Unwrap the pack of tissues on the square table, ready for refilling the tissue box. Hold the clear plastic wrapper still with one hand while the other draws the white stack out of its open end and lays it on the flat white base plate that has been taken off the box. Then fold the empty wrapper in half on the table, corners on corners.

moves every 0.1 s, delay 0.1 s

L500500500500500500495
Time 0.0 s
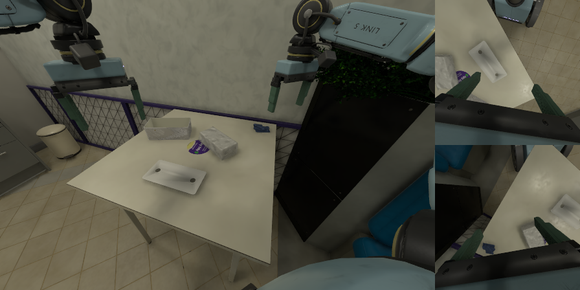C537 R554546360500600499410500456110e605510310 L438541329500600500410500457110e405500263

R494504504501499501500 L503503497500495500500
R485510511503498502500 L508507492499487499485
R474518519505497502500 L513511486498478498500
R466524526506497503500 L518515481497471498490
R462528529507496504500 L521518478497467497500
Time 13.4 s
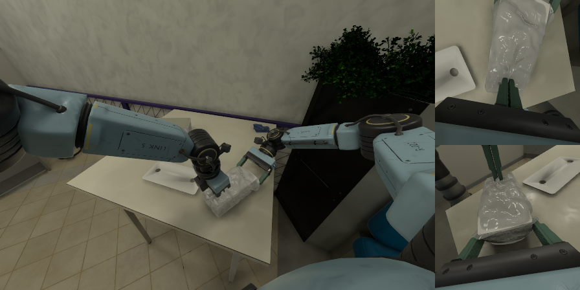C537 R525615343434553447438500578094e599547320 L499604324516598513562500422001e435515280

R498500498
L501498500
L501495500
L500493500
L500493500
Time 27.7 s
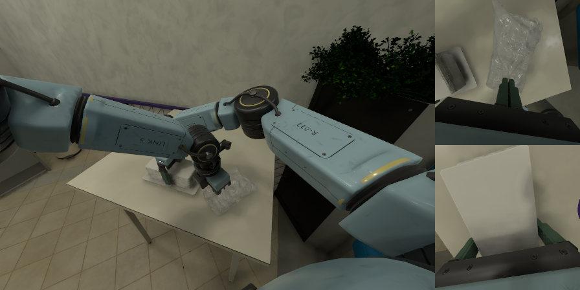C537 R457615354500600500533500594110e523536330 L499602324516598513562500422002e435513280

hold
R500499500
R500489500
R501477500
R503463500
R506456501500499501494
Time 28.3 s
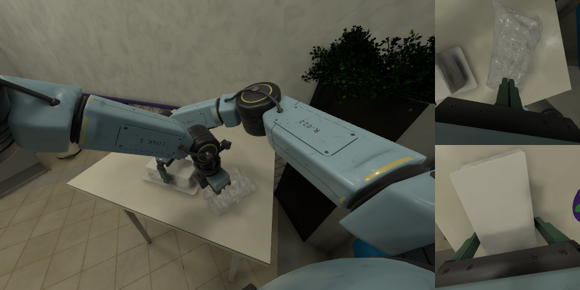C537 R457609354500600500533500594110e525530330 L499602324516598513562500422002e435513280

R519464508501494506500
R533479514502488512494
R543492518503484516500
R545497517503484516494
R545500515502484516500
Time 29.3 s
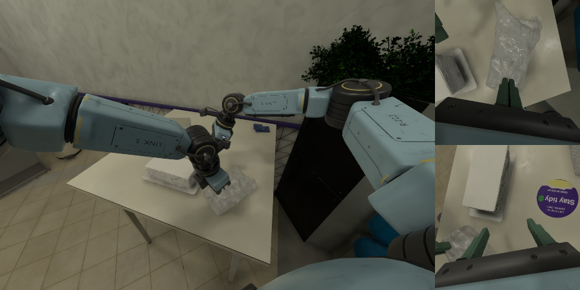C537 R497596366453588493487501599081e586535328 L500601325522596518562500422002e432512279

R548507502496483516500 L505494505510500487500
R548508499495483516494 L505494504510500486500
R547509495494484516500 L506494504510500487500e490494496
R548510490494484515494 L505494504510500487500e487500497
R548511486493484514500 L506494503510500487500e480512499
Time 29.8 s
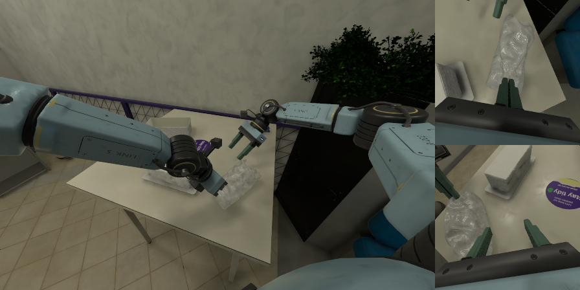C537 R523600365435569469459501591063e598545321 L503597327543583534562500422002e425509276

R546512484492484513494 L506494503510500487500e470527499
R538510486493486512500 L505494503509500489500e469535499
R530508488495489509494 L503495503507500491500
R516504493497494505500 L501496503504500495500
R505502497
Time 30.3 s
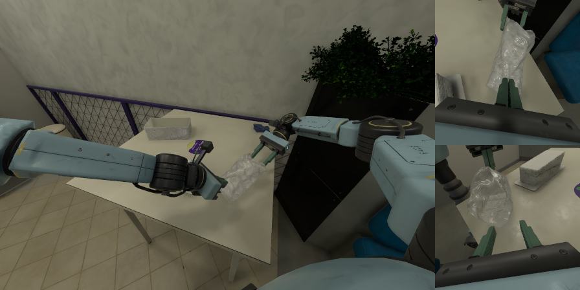C537 R543605358432550447438500579051e598551320 L505595329558567546562499422002e413523276

hold
R500500500
hold
hold
hold
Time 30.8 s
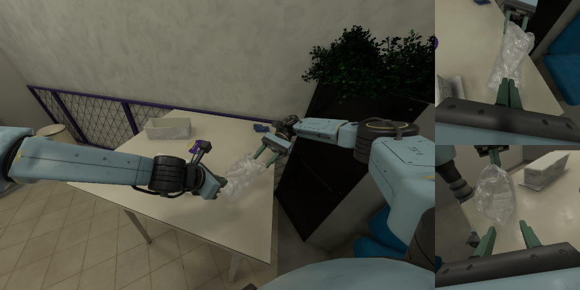C537 R543605358432550446438500578051e598551320 L505595329558567546562500422002e413523276

hold
hold
hold
hold
hold
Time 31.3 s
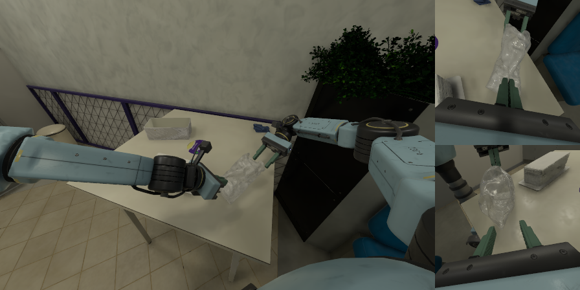C537 R543605358432550446438500578051e598551320 L505595329558567546562500422002e413523276

hold
hold
hold
hold
hold
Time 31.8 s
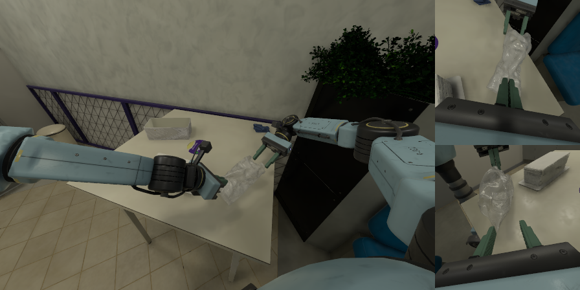C537 R543605358432550446438500578051e598551320 L505595329558567546562500422002e413523276

hold
hold
hold
hold
hold
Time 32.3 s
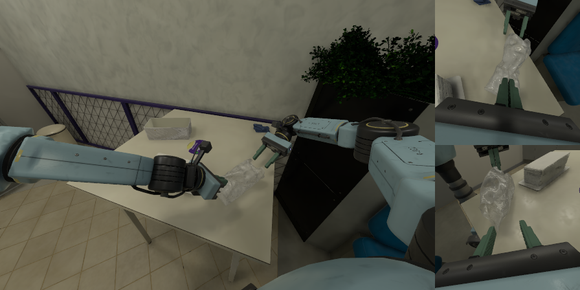C537 R543605358432550446438500578051e598551320 L505595329558567546562500422002e413523276

hold
hold
hold
hold
hold
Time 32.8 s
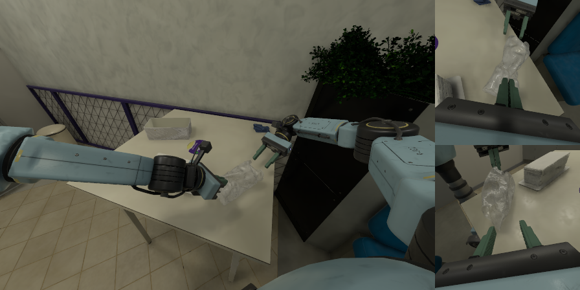C537 R543605358432550446438500578051e598551320 L505595329558567546562500422002e413523276

hold
hold
hold
hold
R502505498498500503497 L500494500
R503510496495500506500 L500489500
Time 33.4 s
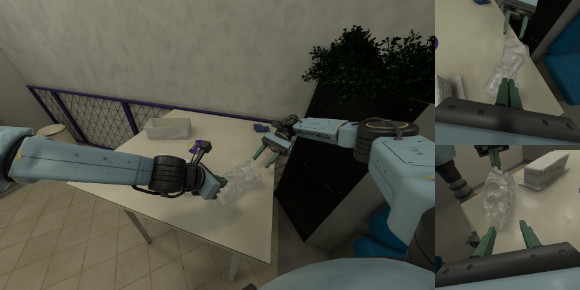C537 R544605358432549446438500578051e597551320 L505595329558567546562500422002e413522276

R504515494492500510496 L501486500
R502516491491499512500 L501487500
R494514486493499509500 L500491500
R484509481496500505500
R477504478
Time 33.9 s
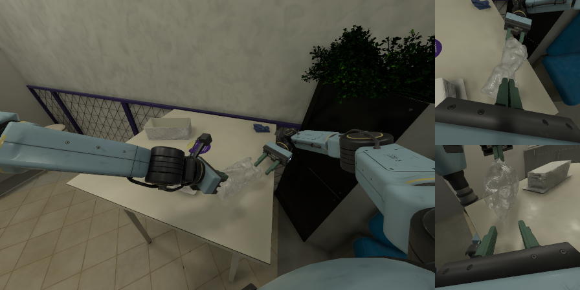C537 R543612352426531441437499578046e594560320 L505589329558567546562500422002e413517275

R474502478499500500500
R477501481
R483501486 L500501500
R490500493e502496500 L500504500498500503500e512487501
R494500498 L500507500495500506500e525475502
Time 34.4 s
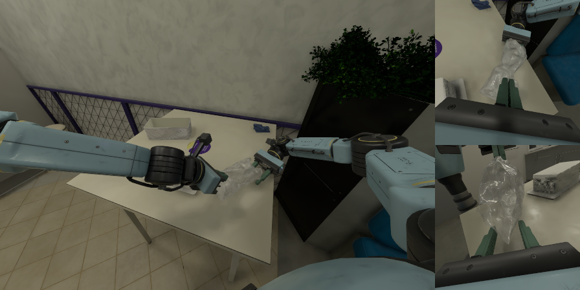C537 R532613343425529440438500578046e598558318 L505589329558567546562500422002e415516275

R497500500 L500510501493500509500e535469502
R497500501 L499513502492499511500e537476503
R497500501 L498513503491499513500e530489504
R497500501 L499514501490500513500e518505506
R497500500 L500514500490501512500e512515508
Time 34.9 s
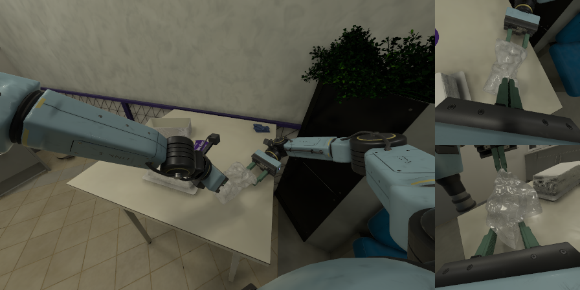C537 R530613343425529440438500578046e597558318 L505595330543583535563501422002e430507277

R497500500 L500514500490500512500
R497500500 L500511500491500511500
R497500501 L500508499493500508500
L499504500497500504500
R499500500
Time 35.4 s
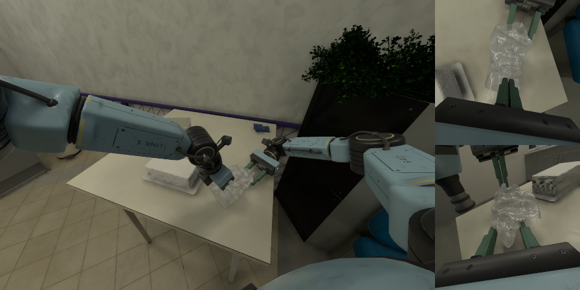C537 R528613343425529440438500578046e597558319 L505601329527594521562500422002e436514280

hold
L500500500
hold
L500503500499500501500
L500511500499500502500e499512503
L500518500498500502500e500522506
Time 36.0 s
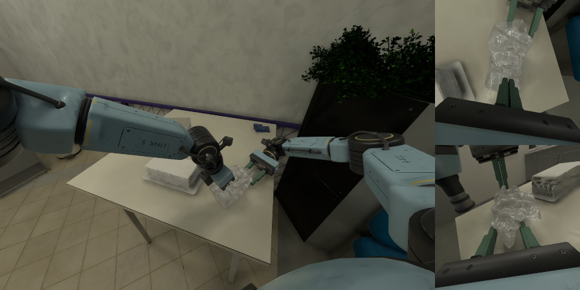C537 R528613343425529440438500578046e597558319 L504603329526594521562500422002e436516280

L500521501498500503500e500526506
L500522501498500503500e502525505
L500522500498500503500e505521504
L499519500498500503514e505518503
L500511501
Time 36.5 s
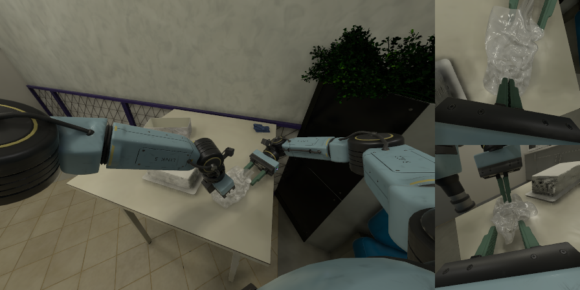C537 R528613343425529440438500578046e597558319 L504614330521596517562500422002e437528283

L500504500
L500500500500500500500
L500499500500500500510
L500498501
L500495500501500499505
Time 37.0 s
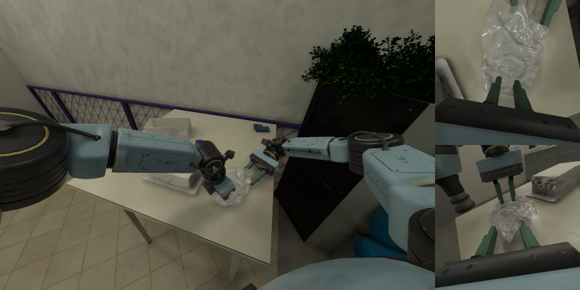C537 R528613343425529440438500578046e597558319 L504615330520597516562500422025e438529283

L499488500504500495500
L500480501508500489508
L501474502512500484500
L502472503515500481503
L504479503515500481500
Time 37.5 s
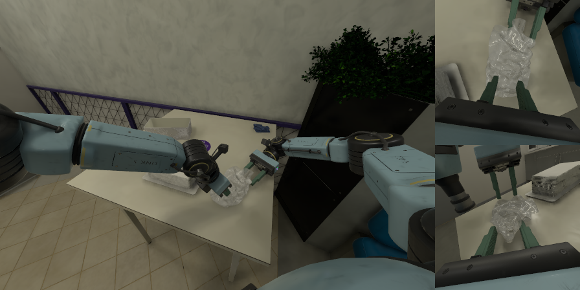C537 R528613343425529440438500578046e597558319 L504604331540586533562501422042e426521280

L506487503515500480503e467520493
L508491505515501480500e458551491
Re500499500 L506492507515500480500e461566487
L504493507513500484500
L503495505510500488500
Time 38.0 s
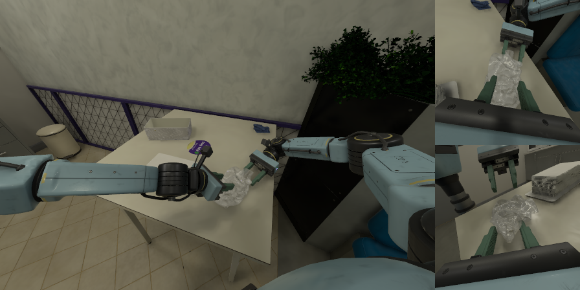C537 R528613343425529440438500578046e597558319 L507599333565557551562499422045e408543275

L502497503506500493500
L500499501
hold
hold
R499500500500500500497
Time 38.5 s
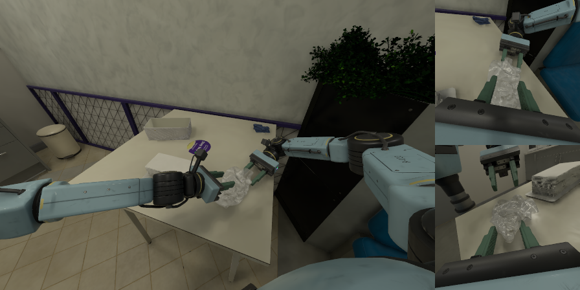C537 R528613343425529440438500578046e596558319 L508598334568550554562500422045e406550272

R499500501 L501502501500500500504
R498500501500500500497 L503508503
R498500501 L505515505500500500504
R498500501500500500497 L507522507
L508527507
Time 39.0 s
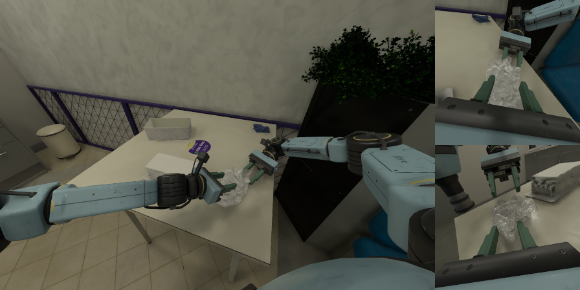C537 R527613344425529440438500578037e596558319 L510604336568550554562500422052e409555273

R499500500500500500497 L505528505e510527497
R499500500 L502526502e507528494
R499500500500500500497 L500521500e504523493
L500515500
R500500500500500500497 L499509500
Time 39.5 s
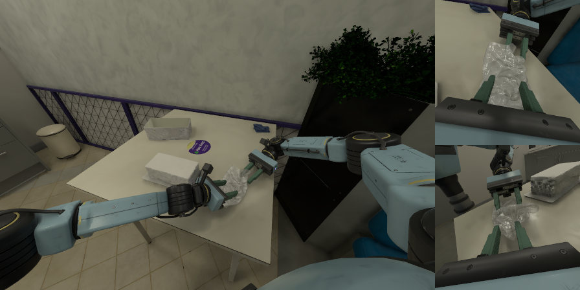C537 R527613344425529440438500578031e596558319 L511616337568550554562500422052e412567271

hold
R501500500500500500497
hold
R500500500500500500497
hold
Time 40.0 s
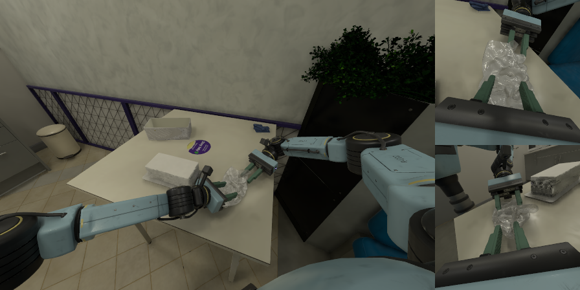C537 R527613344425529440438500578022e596558319 L511617337568550554562500422052e413567270

R500500500500500500497
R500500500500500500510
R498499500502500497500
R495498500505500494518
R492497499508500490500
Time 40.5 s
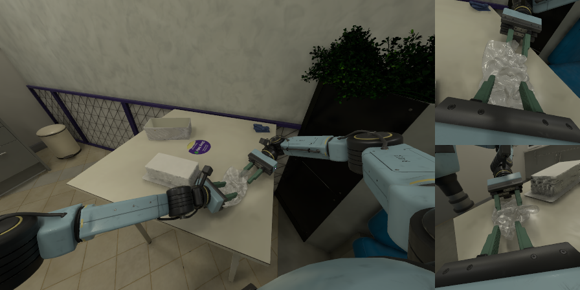C537 R526613344427534441438500578044e597557319 L511617337568550554562500422052e413567270

R490496498510500487503
R490494497511500487500
R490493496511500487500
R491493494511500486500
R491492494512500486500
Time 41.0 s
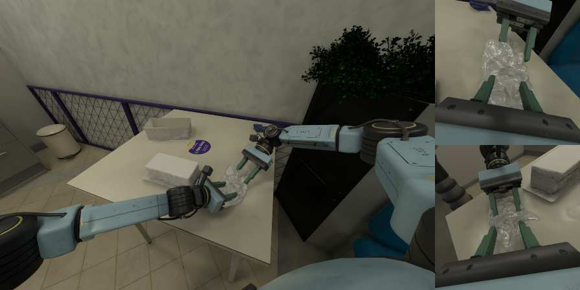C537 R520610342439562450437500578047e601548318 L511617337568550554562500422052e413567270

R490492493512500486500
R489493492511500486500
R489495491511501486500
R488495491511501487500
R487497490510500488500
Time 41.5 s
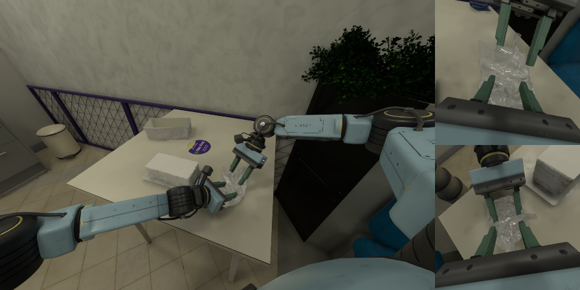C537 R514606337457584466438500578047e600542320 L511617337568550554562500422052e413567270

R486498489509500489500
R486500489507500491500e486491510
R488501490504500494500
R493501494
hold
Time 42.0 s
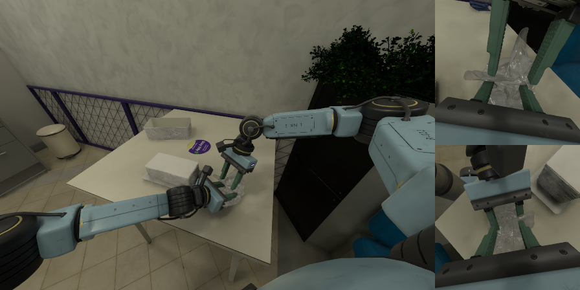C537 R508606332470592476438500578047e594538324 L511617337568550554562500422052e413567270

hold
hold
hold
hold
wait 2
R503487504500500500497
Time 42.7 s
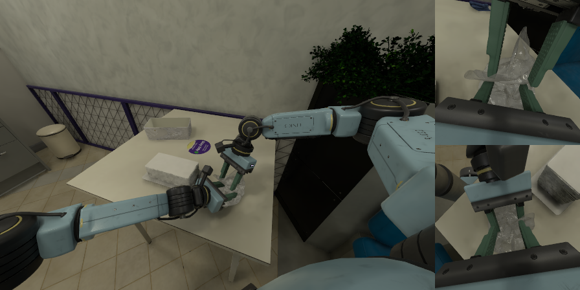C537 R508606332469592475438500578047e594539324 L511617337568550554562500422052e413567270

R507474508500500500491
R508471513
R508476518499500501491
R507482524498500503500
R507487526497500503491
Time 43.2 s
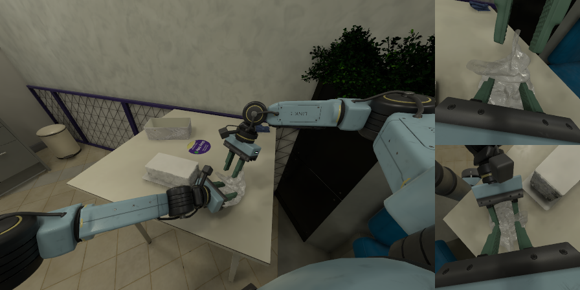C537 R512594339468591475438500578029e596535322 L511617337568550554562500422052e413567270

R504493517498500502500
R501498506500500501494
R500500501
R500500500500500500500
hold
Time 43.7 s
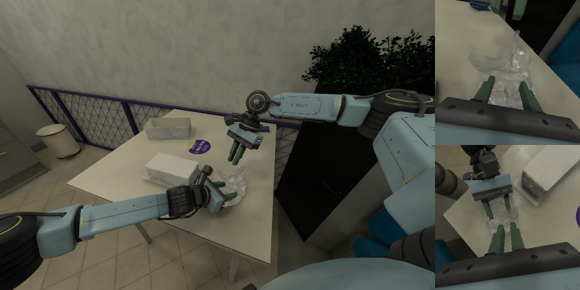C537 R513592345466590473438500578014e596535323 L511617337568550554562500422052e412567270

hold
hold
hold
hold
hold
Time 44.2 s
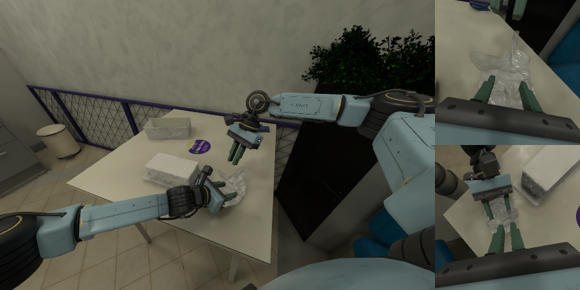C537 R513592345466590473438500578014e596535323 L511617337568550554562500422052e413567270

hold
hold
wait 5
R503506506501500499500
R506513511501500498497
R508522514501500498500
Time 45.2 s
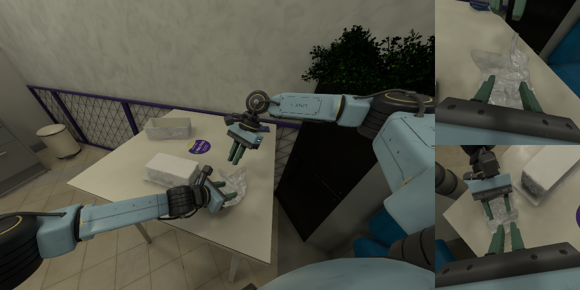C537 R514593347466590473438500578012e595536323 L511617337568550554562500422052e413567270

R508529514502500498500
R505533508503500497500e495506503
R501532500503500497521
R501522492503500497500
R503510487502501498533
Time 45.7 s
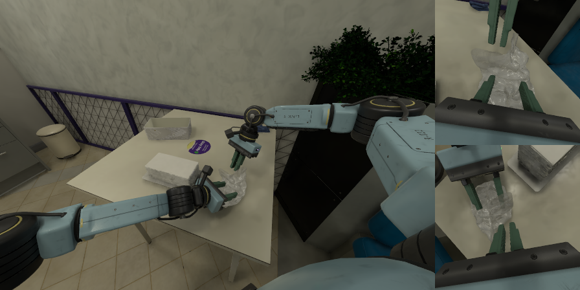C537 R517609350471593477437500578022e594540324 L511617337568550554562500422052e413567270

R503501483502502498500
R500498481501504499511
R495497480500506500500
R490497481499508501500
R486497482497508503500
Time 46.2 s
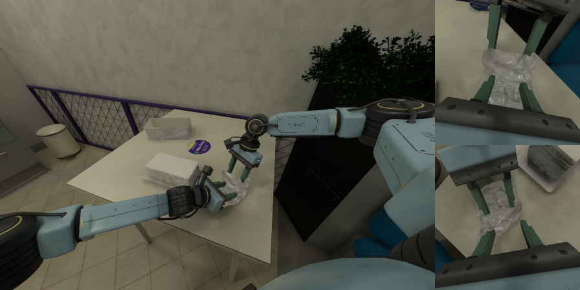C537 R516609340471594481443500582054e597539322 L511617337568550554562500422052e412567270

R483497484496507505500
R485498487497505505500
R488498491497503505500
R494499495498502503500
R498500498
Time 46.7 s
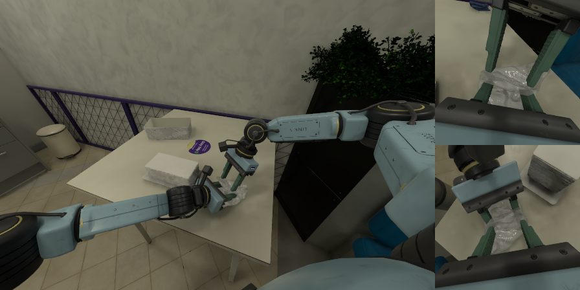C537 R508608334462590479452500588054e598540322 L511617337568550554562500422052e413567270

hold
hold
hold
hold
hold
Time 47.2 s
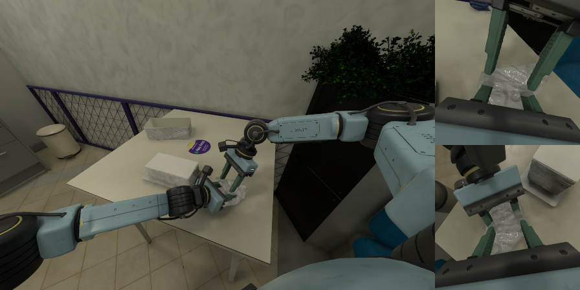C537 R508608333462590479452500588054e598540321 L511617337568550554562500422052e413567270

L494497495
L486493489
L478491482e474504483
R499501500 L473491478
R495507496501502499500 L471491476
